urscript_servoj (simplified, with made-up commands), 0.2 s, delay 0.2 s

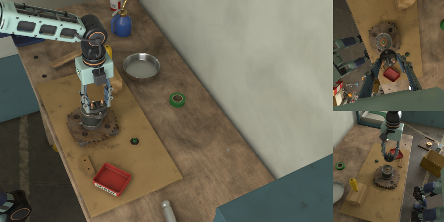R joints -6 13 -6 103 1 65 -91, 472 5 193, -1 0 -100, 100 0 -1, 55. Torso joints 356. Camera 225 -786 1125, 35 55 -76, 89 -46 8
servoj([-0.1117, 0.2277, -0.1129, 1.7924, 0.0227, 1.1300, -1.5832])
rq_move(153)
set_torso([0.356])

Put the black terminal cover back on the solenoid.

servoj([-0.1862, 0.2381, -0.0664, 1.8304, 0.0191, 1.0833, -1.4636])
rq_move(171)
